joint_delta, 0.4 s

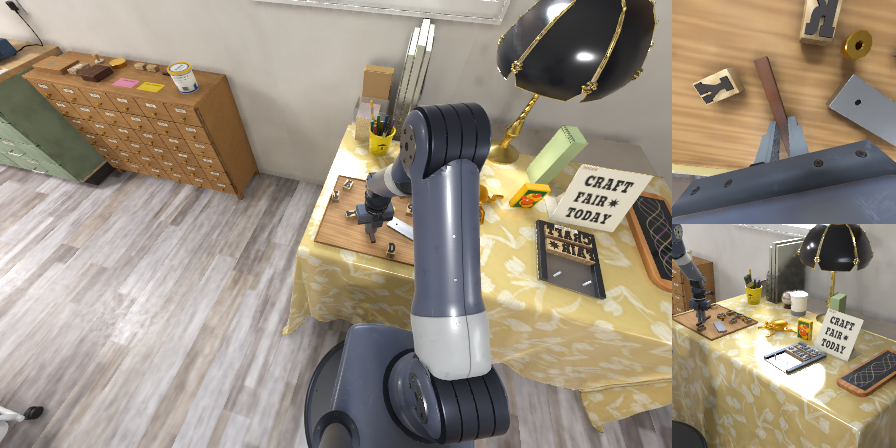R joints -23 55 86 0 38 -1, 493 181 21, 1 0 -100, 41 -91 0, 15. Torso joints 498. Base. Camera 10 173 751, 54 15 -83, 26 -96 0

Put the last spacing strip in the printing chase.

R501482503500514499494 B500500500
